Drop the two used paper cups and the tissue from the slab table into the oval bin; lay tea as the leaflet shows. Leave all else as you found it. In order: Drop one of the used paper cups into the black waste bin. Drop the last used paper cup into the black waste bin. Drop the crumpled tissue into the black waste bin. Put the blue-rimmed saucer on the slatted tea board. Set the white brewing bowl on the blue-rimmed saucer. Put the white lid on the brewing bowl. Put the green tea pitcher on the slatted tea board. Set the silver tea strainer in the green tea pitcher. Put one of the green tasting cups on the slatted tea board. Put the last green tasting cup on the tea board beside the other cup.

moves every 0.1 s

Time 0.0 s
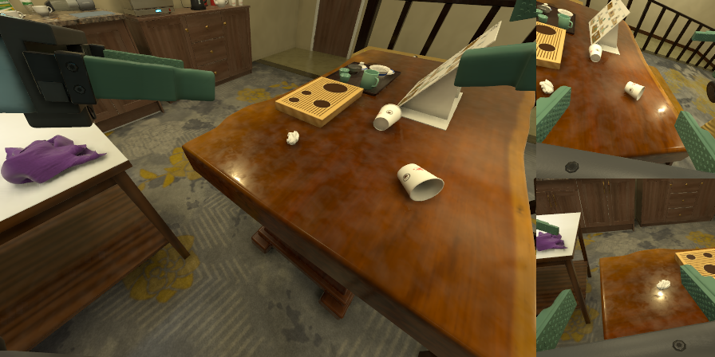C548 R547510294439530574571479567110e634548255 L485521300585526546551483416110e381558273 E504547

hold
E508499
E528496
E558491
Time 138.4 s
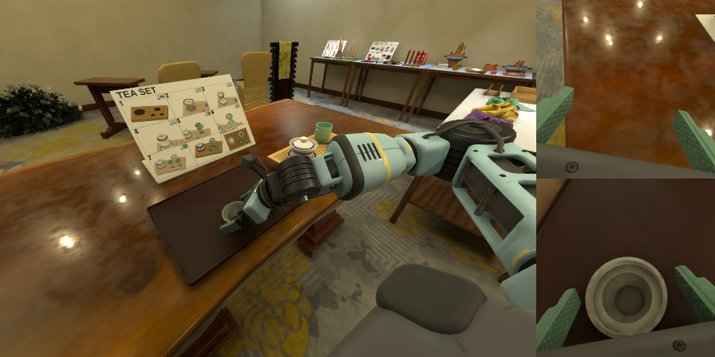C538 R481596334433570523533500595100e594546326 L376562264468560573593504537105e382552151 E467538

R500500500500500500460
R500500500500500500460
R500500500500500500471
hold
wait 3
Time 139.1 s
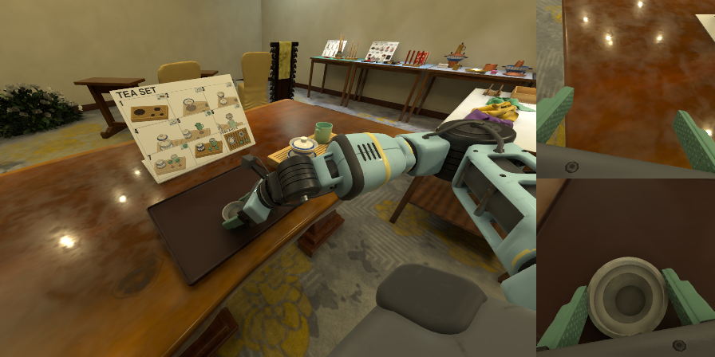C538 R481596334433570523533500595075e594546326 L376562264468560573593504537105e382552151 E467538

R501488501
R503475503500501500500
R510466512500504500500
R517464521500507500500
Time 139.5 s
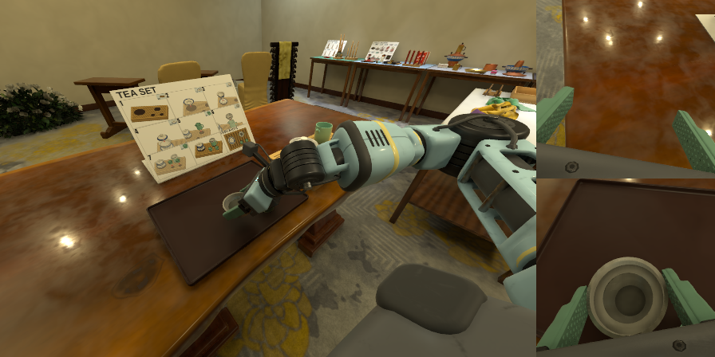C538 R483587336433570525535500594075e596543325 L376562264468560573593504537105e382552151 E467538

R525470531500510500500e519487491
R530479538500512500500e521493489
R533484542500514500500e522498489
R534486543500514500500e519499490
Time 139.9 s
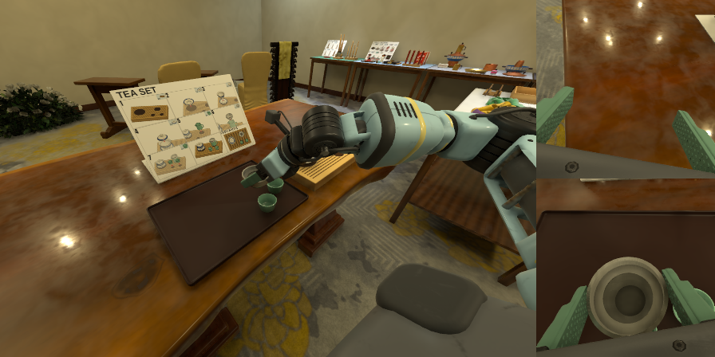C538 R495577352439570536551500586075e605540321 L376562264468560573593504537105e382552151 E467538

R534486542500514500500e516499492
R534485542500514500500e512499492
R534486542500514500500e510498493
R535486542501514500500e507499495
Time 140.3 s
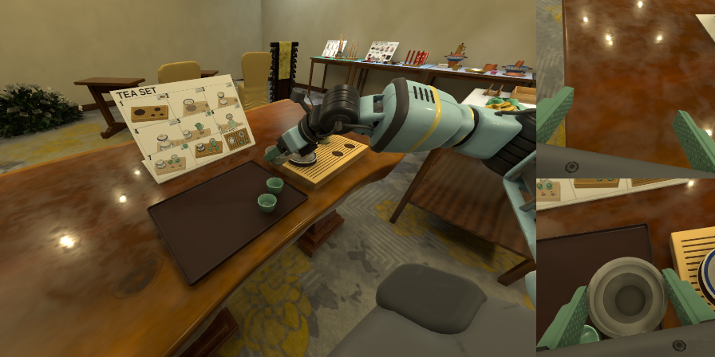C538 R510571370447570548568501573075e611539317 L376562264468560573593504537105e382552151 E467538

R535486542501514500500e505498496
R534485542500514500500
R534485541500514500500
R534486541501514500500
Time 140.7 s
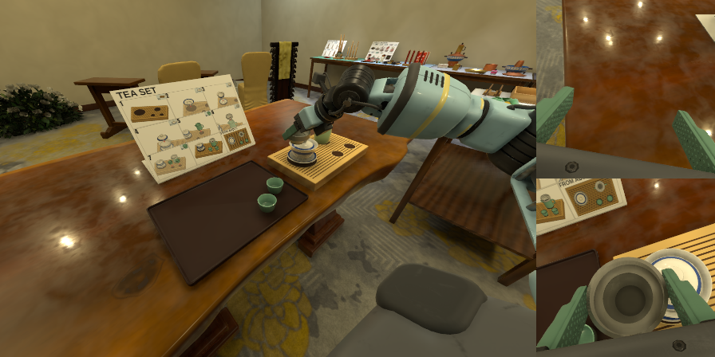C538 R526564389458570558582501558075e613538316 L376562264468560573593504537105e382552151 E467538

R535486541501514499500
R535486541500514499500e493492503
R535491541500514500500
R535496541501514500500
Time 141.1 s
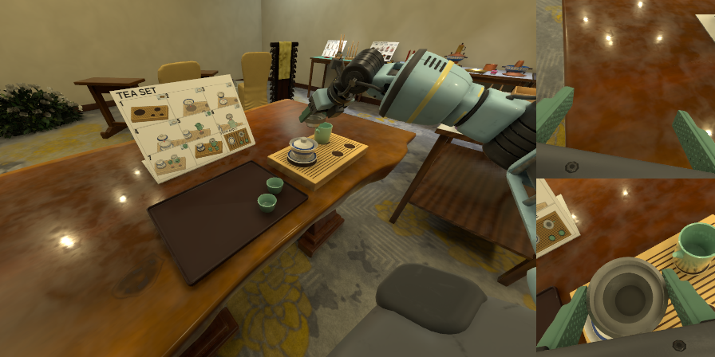C538 R541559407472570565592500539075e610536318 L376562264468560573593504537105e382552151 E467538

R534509540501513500500
R531519537501511500500
R523523527501508500500
R516521518500506500500
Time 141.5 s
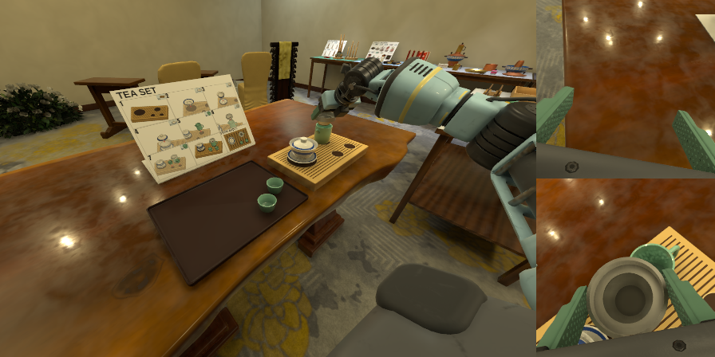C538 R555565422483570569597501523075e606538320 L376562264468560573593504537105e382552151 E467538

R507513508
R501504502
hold
R500500500
R500500501
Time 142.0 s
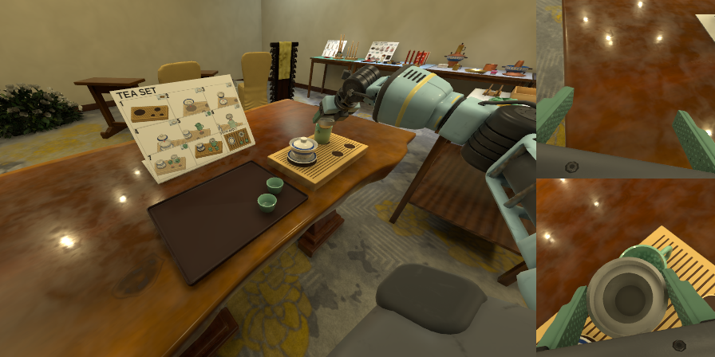C538 R556569425485570570598501521075e605539321 L376562264468560573593504537105e382552151 E467538

R502501509
R504501517
R505503523501500499500
R505505525
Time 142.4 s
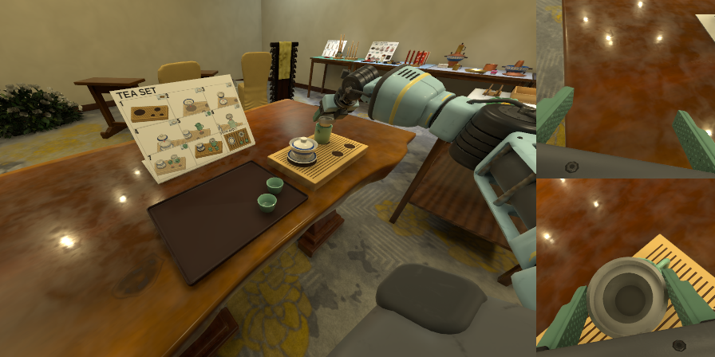C538 R558570431485570570598500521075e599539324 L376562264468560573593504537105e382552151 E467538

R504510518
R502514509
R501515503
R500512500500500500519
